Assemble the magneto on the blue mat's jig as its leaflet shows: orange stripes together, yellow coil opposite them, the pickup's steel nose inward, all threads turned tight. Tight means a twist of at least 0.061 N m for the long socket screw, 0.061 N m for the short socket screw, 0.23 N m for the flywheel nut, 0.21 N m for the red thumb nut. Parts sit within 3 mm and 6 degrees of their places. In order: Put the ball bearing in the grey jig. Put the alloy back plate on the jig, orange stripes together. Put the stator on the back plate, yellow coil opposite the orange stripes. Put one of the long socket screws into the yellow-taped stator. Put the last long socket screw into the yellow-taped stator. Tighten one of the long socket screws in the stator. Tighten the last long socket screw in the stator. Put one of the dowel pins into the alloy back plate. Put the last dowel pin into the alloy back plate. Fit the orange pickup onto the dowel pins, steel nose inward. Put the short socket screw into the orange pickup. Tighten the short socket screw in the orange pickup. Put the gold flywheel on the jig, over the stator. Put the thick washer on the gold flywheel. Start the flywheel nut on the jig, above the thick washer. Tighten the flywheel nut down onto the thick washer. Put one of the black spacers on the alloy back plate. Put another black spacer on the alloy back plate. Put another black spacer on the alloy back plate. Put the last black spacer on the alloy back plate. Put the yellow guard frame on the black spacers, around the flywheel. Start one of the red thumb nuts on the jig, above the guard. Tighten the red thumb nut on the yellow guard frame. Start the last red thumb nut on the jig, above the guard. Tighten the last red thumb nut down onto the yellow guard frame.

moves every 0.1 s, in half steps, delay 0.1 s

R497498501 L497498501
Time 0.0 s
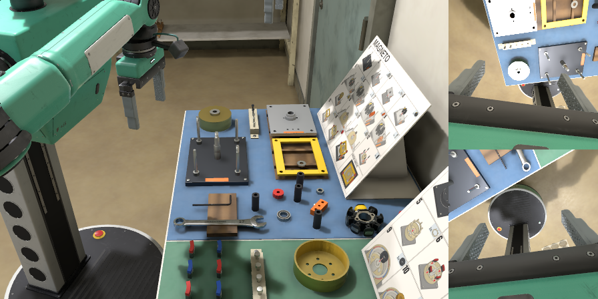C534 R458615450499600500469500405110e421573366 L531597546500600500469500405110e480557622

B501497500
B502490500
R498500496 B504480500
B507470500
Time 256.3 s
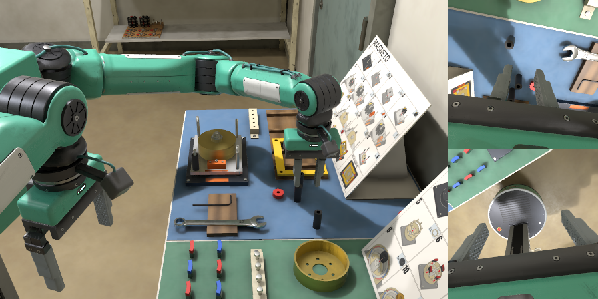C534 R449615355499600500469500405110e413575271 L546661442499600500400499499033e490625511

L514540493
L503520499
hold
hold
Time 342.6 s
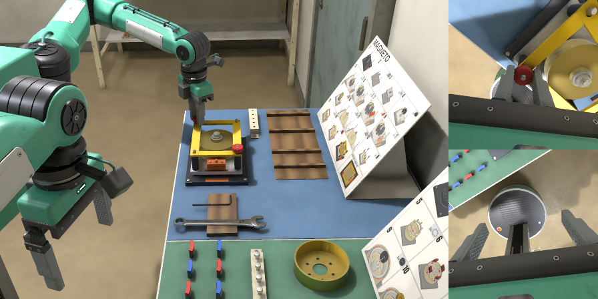C534 R449615355499600500469500405110e414575271 L477664524500600500537500407026e399594571

L498498499500614500500
L498498499500614500500
L498498499500614500500e502502501
L498496499500614500500
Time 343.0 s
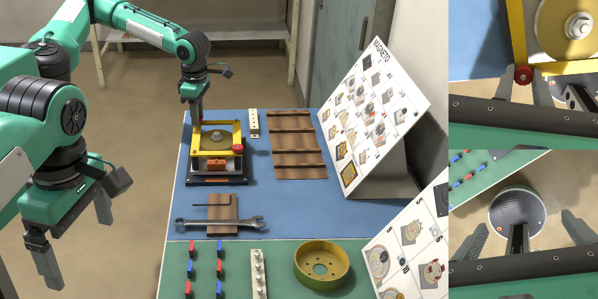C534 R449615355499600500469500405110e414575271 L477664524500600500463500407026e399593571

L498496499500614500500
L498496499500614500500e502502501
L498496499500614500500
L498496499500614500500
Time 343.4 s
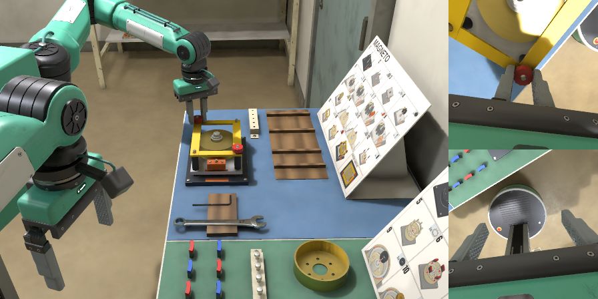C534 R449615355499600500469500405110e414575271 L477664524500600500405500469026e399594571

L498496499500614500500e502502501
L498496499501614498500
L498496499501616498500
L498496499500616500500e504502501
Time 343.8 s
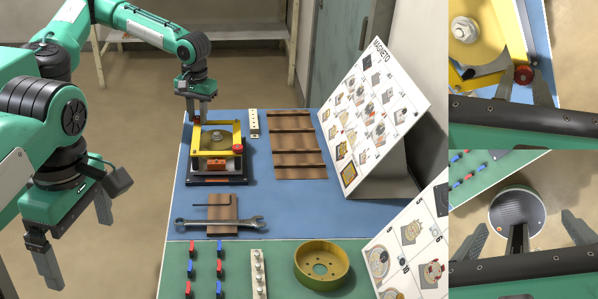C534 R449615355499600500469500405110e413575271 L477664524500600500421500562026e399593571

L498496499500610500500
L498498499500456500500
hold
hold
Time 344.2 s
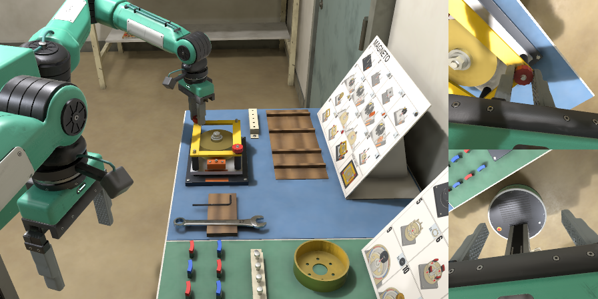C534 R449615355499600500469500405110e414575271 L478664524499600500426500567026e400593571

hold
hold
L497496498501514498500
L497496498501530498500
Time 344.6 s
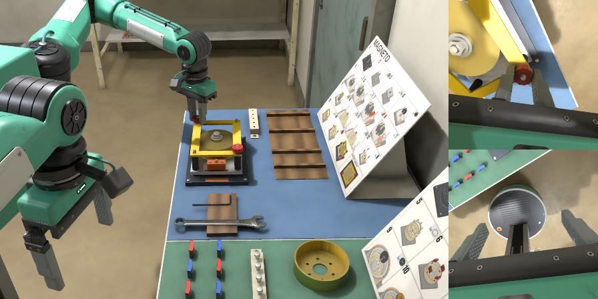C534 R449615355499600500469500405110e414575271 L478664524499600500424500564026e400593571

L497496498501538498500
L497496498500538500500
L497496498500532500500
L497496498500526500500
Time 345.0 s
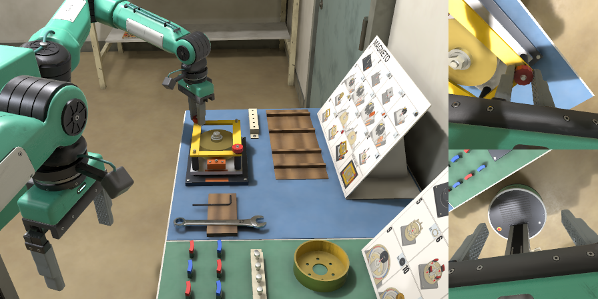C534 R449615355499600500469500405110e413575271 L478664524500600500442500581026e400592571

L497496498500518500500
L497496498500514500500e499508502
hold
hold
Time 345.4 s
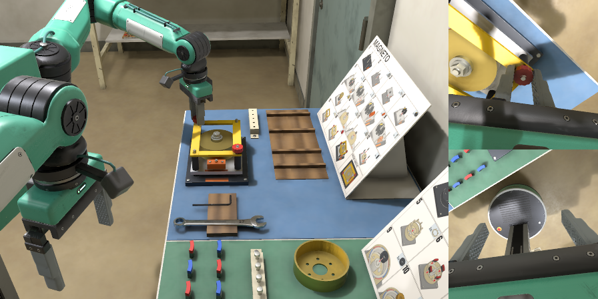C534 R449615355499600500469500405110e413575271 L477664524500600500450500587026e399593571

hold
hold
L497496498500504500512
hold
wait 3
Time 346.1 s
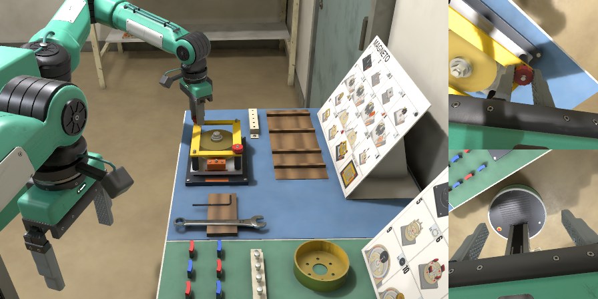C534 R449615355499600500469500405110e413575271 L477664524500600500451500587032e399593571

hold
L498490499
L498476499
L499454502
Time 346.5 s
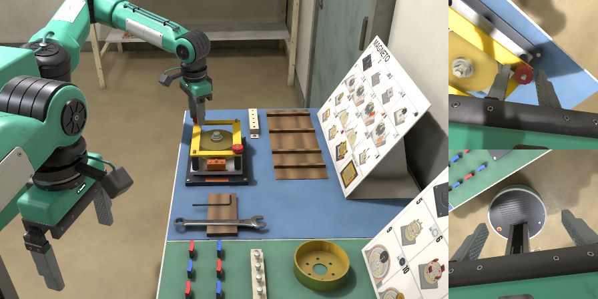C534 R449615355499600500469500405110e413575271 L477663524500600500452500588038e399593571

L499430504
L506418516500500500512
L518418538e499510502
L528428559500500500515
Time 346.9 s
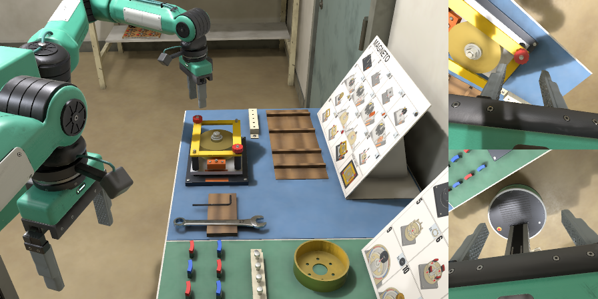C534 R449615355499600500469500405110e414575271 L479648527500600500452500588050e397593571

L533440570
L529456561500500500505
L520470542
L509482523
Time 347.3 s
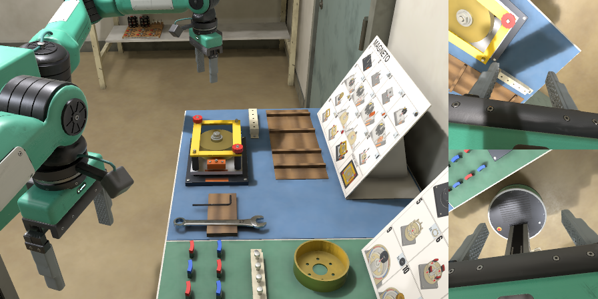C534 R449615356499600500469500405110e414575271 L485636540500600499452501588070e398594571

L502492508
hold
hold
hold
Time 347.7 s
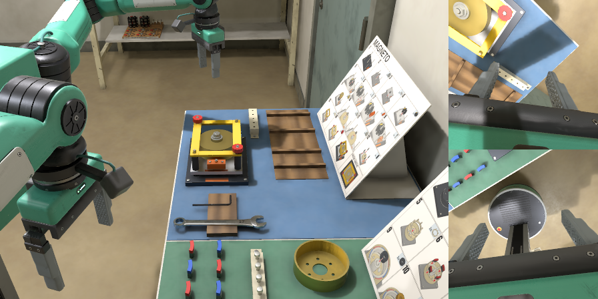C534 R449615355499600500469500405110e413575271 L486635543500600500452500588070e399594571

hold
hold
hold
hold
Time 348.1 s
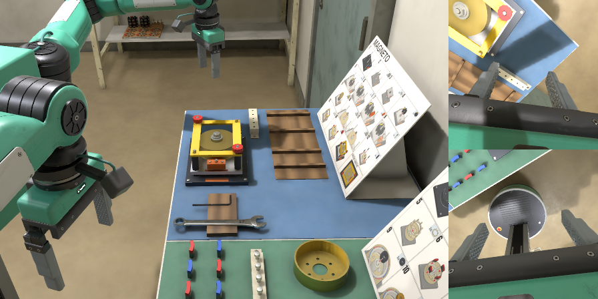C534 R449615355499600500469500405110e413575271 L486635543500600500452500588070e399594571

hold
hold
hold
hold
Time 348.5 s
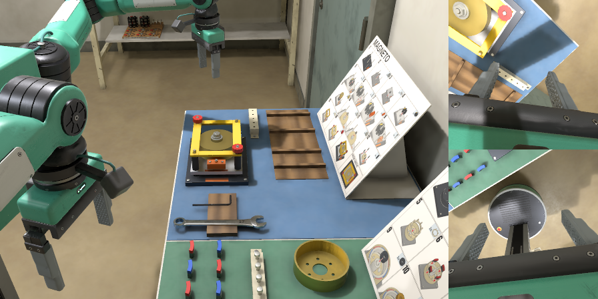C534 R449615355499600500469500405110e413575271 L486635543500600500452500588070e399594571

done
